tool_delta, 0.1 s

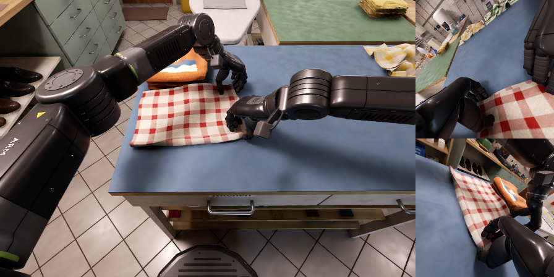R 90 433 331, -2 100 2, -71 -2 70, 29, tips 16 29 123, 21 72 125, 4 74 124, -13 71 122, -28 73 109. L 72 432 505, -1 100 0, -95 -1 -31, 40, tips 15 -19 124, 21 -74 125, 4 -74 125, -13 -72 122, -27 -74 109. Base. Head 0 49. Camera 1308, 0 81 58, 100 0 0

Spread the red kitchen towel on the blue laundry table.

R500500502501500500492t500505499i500495499m500496500r500497500l500497500 L500501503500500500484t501489498i500506499m500503500r500503500l500502500 B500500500 E500499
